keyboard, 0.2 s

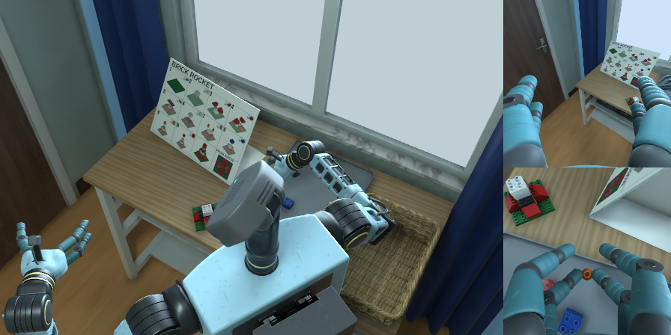R 48 1375 1114, -62 77 15, 24 0 97, 27, tips 19 -21 131, 19 22 131, -19 13 132, -19 -13 133. L -421 955 621, -10 27 96, 99 6 9, 112, tips 19 66 131, 19 -66 131, -19 -66 131, -19 66 131. Base. Camera 1467, 0 76 64, 100 0 0

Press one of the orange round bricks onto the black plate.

R> a40 r4 s19 q7 x1
